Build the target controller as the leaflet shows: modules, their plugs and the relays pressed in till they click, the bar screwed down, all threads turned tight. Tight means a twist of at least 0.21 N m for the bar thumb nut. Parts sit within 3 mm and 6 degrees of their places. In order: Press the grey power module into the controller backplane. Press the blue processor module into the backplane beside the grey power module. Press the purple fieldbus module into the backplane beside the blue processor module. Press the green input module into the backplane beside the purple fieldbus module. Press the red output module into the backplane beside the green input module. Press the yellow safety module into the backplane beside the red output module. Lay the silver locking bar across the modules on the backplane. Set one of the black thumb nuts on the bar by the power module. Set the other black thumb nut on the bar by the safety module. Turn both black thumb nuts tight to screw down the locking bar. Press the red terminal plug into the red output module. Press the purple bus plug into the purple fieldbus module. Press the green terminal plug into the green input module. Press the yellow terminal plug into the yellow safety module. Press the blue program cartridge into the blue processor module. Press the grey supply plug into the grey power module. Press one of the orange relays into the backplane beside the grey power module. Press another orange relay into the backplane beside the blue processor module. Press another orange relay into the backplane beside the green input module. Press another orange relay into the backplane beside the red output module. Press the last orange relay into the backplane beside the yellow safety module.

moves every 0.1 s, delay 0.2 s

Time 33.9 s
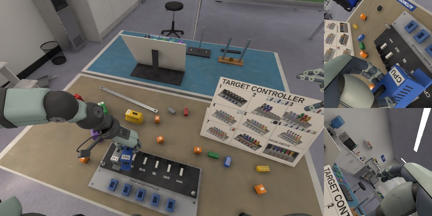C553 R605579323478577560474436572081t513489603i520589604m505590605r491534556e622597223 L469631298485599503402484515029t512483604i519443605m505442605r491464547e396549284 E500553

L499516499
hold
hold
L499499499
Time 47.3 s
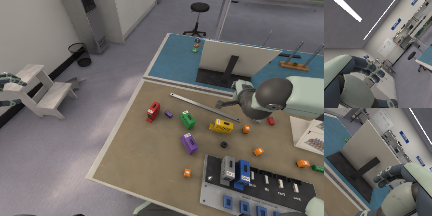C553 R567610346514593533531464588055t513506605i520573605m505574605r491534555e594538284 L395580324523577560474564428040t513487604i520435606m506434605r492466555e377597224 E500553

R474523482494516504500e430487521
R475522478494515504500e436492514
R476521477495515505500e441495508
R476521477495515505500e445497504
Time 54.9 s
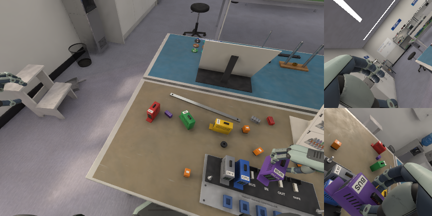C552 R592621281491599506419489558028t513517605i519558605m505558605r491536547e619588205 L395580324523577560474564428040t513487604i520435606m506434605r492466555e376597225 E500553

R501535500501482500500e509481515
R501530500501483500500e510489520
R500523500500488500500
R500517499500493500500
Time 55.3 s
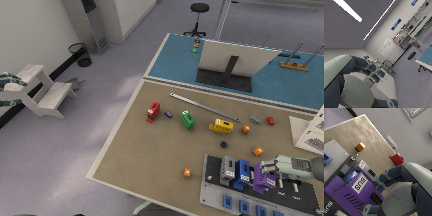C553 R592636280488599504407487535028t513517605i519558605m505558605r491536547e622580209 L395580324523577560474564428040t513487604i520435606m506434605r492466555e376597225 E500553

R500508499
hold
hold
hold
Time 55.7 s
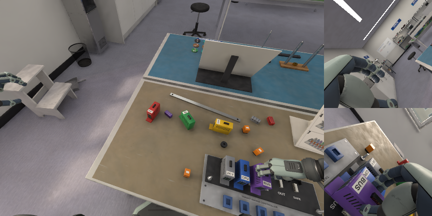C553 R592641280487599504405487529028t513517605i519558605m505558605r491536547e623580213 L395580324523577560474564428040t513487604i520435606m506434605r492466555e376597225 E500553

hold
R500500500
R502503502499499500500
R504506504498498501500
R503507503498498501500
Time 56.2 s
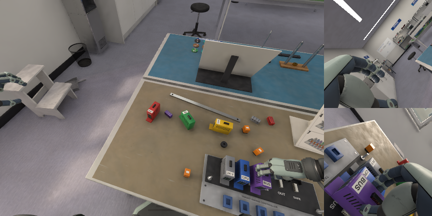C553 R592641281488599503405487529028t513517605i519558605m505558605r491536547e623580213 L395580324523577560474564428040t513487604i520435606m506434605r492466555e376597225 E500553

R502507501
R503504499
R503501498500500499500
R499501499499500495500
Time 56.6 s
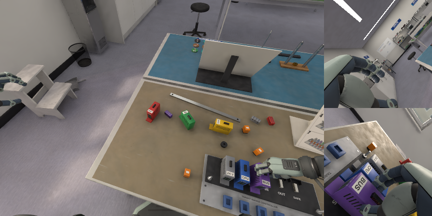C553 R594644282487599501405487528028t513517605i519558605m505558605r491536547e624579216 L395580324523577560474564428040t513487604i520435606m506434605r492466555e376597224 E500553

R495501501497500491500
R493501502497500490500
R494501503498500492500
R496503501
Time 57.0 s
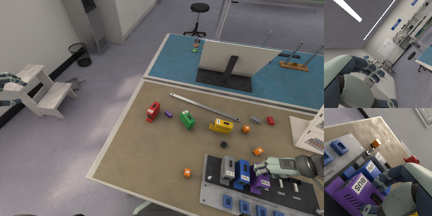C553 R593645282496600498404497528028t512517605i519558605m505558605r491536547e624579218 L395580324523577560474564428040t513487604i520435606m506434605r492466555e376597225 E500553

R498505500499500498500
R499508498
R500509498500500500500
R501508498
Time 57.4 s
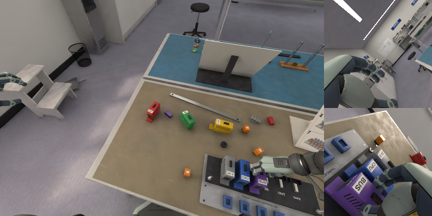C552 R591647283501600497404502528028t512517604i519558605m505558605r491536547e625579220 L395580324523577560474564428040t513487604i520435606m506434605r492466555e376597225 E500553

hold
hold
R501509498500501501500t503529490i499485495m500486494r500500501
R501512497501501501500t506545477i498476490m499478489
R502514496t509553465i497471486m499473485
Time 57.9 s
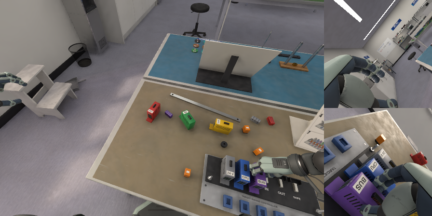C552 R592648283500600498404501528028t512517604i519557605m505558605r491536547e625579220 L395580324523577560474564428040t513487604i520435606m506434605r492466555e377597225 E500553

R502516497t509554464
R502515498
Rr500500499
hold
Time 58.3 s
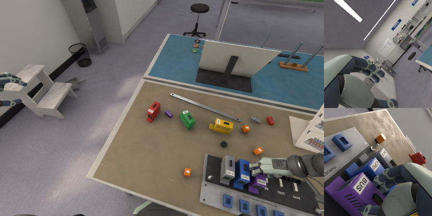C552 R592649283500600500404500529027t512516604i519556604m504556604r491536547e625579220 L395580324523577560474564428040t513487604i520435606m506434605r492466555e377597225 E500553

hold
R500506498499500500500t508550470i497475489m500477488
R500500499500500500500t507546476i497478491m500480491
R500498499t506543480i498480493m500481492
R500496499t505541482i499481493m501482492
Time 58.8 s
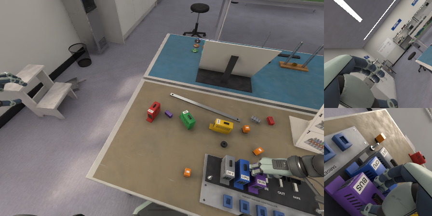C552 R592649283499600500404500529027t512517604i520556604m504556604r491536547e625579218 L395580324523577560474564428040t513487604i520435606m506434605r492466555e377597225 E500553

Rt506539483m503482492
R499497500t505537485i498481493m501482492
Rt504536486i497482494
Rm500483493
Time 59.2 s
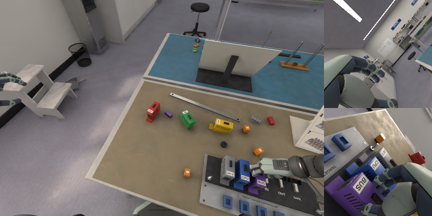C553 R591648282499600499404500529028t513517604i520557605m505557605r491536547e624579217 L395580324523577560473564428040t513487604i520435606m506434605r492466555e376597224 E500553

Rt502528491i498487496m500487495
R500499499t501510498i500495499m500495498
R500500499t500499500i501500500m499500500
Ri501501500m499501500
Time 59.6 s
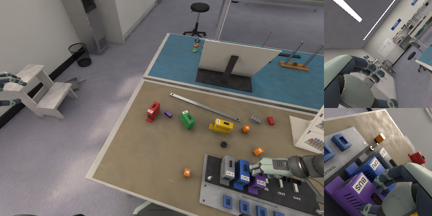C553 R591648283499600500404499529029t513516604i520558605m505557605r491536547e624579218 L395580324523577560474564428040t513487604i520435606m506434605r492466555e376597225 E500553

hold
Rt500500499i500501500m500502500
R500498500t500498500i500503500m500504500
R498489501t500495500i500507500m500508500r500499503
R496480503500501500500t500496500i500507500m500511500r500498505
